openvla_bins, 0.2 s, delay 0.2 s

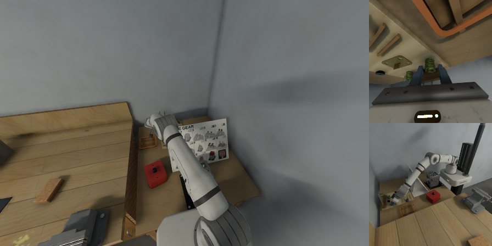R -207 49 1099, 18 22 96, -96 -19 22, 38. Base. Camera 785, 0 -77 -64

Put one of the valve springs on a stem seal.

128 128 128 128 128 128 0 128 128 128
